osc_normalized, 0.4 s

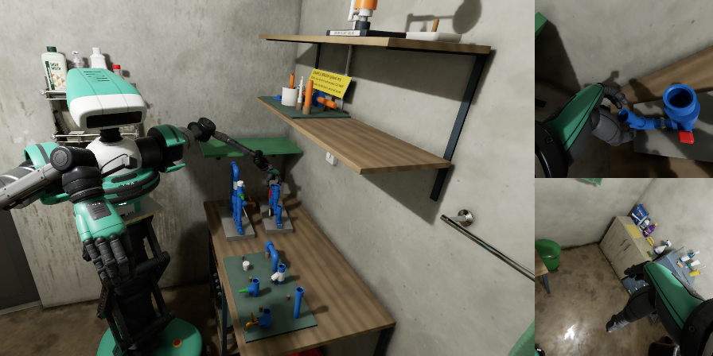R 535 -206 501, 0 0 -100, 100 0 0, 96, tips 15 -12 123, 21 106 124, 4 106 125, -13 107 122, -28 104 102. L 62 831 159, 1 0 -100, -23 -97 -1, 50, tips 15 -14 124, 24 -79 125, 6 -79 125, -10 -41 63, -22 -40 57. Base. Camera 1085 -368 939, -61 68 -42, 72 69 7

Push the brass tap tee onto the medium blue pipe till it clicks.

[0.000, 0.000, 0.000, 0.000, 0.000, 0.000, -1.00, 0.000, 0.000, 0.000, 0.000, 0.000, 0.000, 0.000, 0.000, 0.000, 0.000, 0.000, 0.000, 0.000, 0.000, 0.000, 0.026, -0.025, 0.241, 0.000, 0.000, 0.000, 0.01, -0.002, -0.010, 0.000, -0.006, 0.009, 0.001, 0.006, 0.009, 0.000, 0.001, -0.001, 0.018, 0.005, 0.001, 0.014, 0.000, 0.000, 0.000]
